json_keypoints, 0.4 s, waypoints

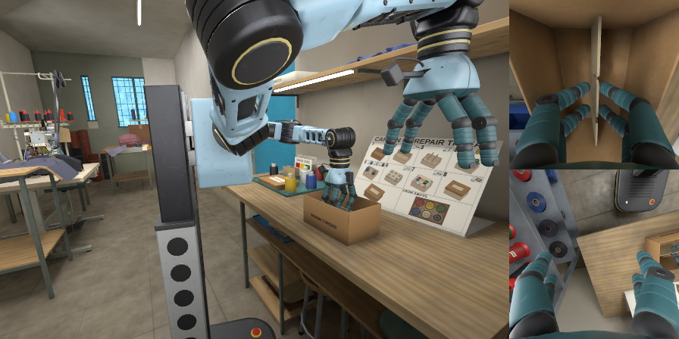R 335 -441 295, 0 0 -100, 0 100 0, 112, tips 19 -66 131, 19 66 131, -19 66 131, -19 -66 131. L 393 -97 70, 1 -2 -100, 97 24 0, 10, tips 19 14 131, 19 -13 131, -19 -13 131, -19 13 131. Base. Camera -2 -739 354, 19 96 -20, 98 -20 -5
{"right": {"points": [335.1, -441.6, 415.3, 334.9, -507.3, 295.2, 334.8, -375.6, 295.4], "thumb": [18.6, -65.9, 131.2], "index": [18.6, 65.7, 131.2], "middle": [-18.6, 65.7, 131.2], "ring": [-18.6, -65.7, 131.2]}, "left": {"points": [392.0, -95.5, 189.9, 407.7, -93.8, 70.0, 378.3, -101.1, 69.9], "thumb": [18.6, 13.6, 130.7], "index": [18.6, -12.9, 130.6], "middle": [-18.6, -13.3, 131.3], "ring": [-18.6, 13.5, 130.8]}, "base": [0.0, 0.0, 0.000]}

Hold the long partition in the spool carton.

{"right": {"points": [335.1, -441.6, 415.3, 334.9, -507.4, 295.2, 334.8, -375.7, 295.3]}, "left": {"points": [392.1, -93.8, 189.3, 407.9, -92.1, 69.4, 378.4, -99.4, 69.3], "thumb": [18.6, 12.8, 130.6], "index": [18.6, -13.0, 130.6], "middle": [-18.6, -13.2, 131.3], "ring": [-18.6, 12.9, 130.7]}, "base": [-0.1, 0.1, 0.000]}
